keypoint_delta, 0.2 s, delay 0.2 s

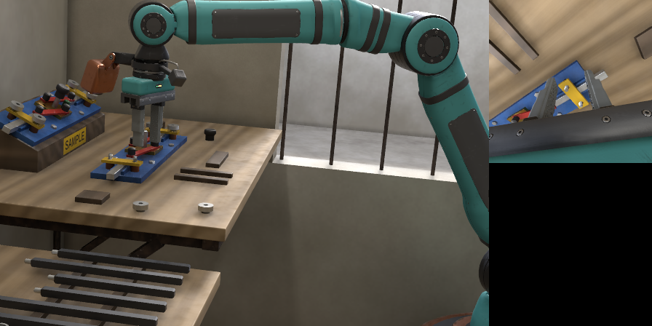R -167 356 1560, 0 100 1, -53 0 -85, 42. Camera 447, 2 24 97, 100 -7 0

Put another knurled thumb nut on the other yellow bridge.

R508501380463500508540499490
